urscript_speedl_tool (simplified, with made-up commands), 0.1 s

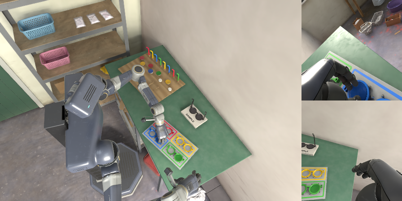R 162 966 196, -9 92 38, 95 -3 32, 96, tips 15 -12 123, 21 106 124, 4 106 125, -13 107 122, -28 104 102. L 61 1240 506, 0 100 0, -29 0 96, 17, tips 15 -31 124, 24 -62 125, 6 -63 125, -10 -40 66, -21 -39 60. Base. Camera 1274, 0 83 55, 100 0 0

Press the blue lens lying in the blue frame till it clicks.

right: speedl(in_tool([0.000, 0.000, 0.000, 0.00, 0.00, 0.00]), a=5)
right: rq_move(0)
right: set_thumb([0.000, 0.000, 0.000])
right: set_index([0.000, 0.000, 0.000])
right: set_middle([0.000, 0.000, 0.000])
right: set_ring([0.000, 0.000, 0.000])
right: set_little([0.000, 0.000, 0.000])
left: speedl(in_tool([-0.009, -0.009, 0.036, 0.00, 0.00, 0.00]), a=5)
left: rq_move(211)
left: set_thumb([0.000, 0.000, 0.000])
left: set_index([0.000, 0.000, 0.000])
left: set_middle([0.000, 0.000, 0.000])
left: set_ring([0.000, 0.000, 0.000])
left: set_little([0.000, 0.000, 0.000])
set_base([0.000, 0.000, 0.00])
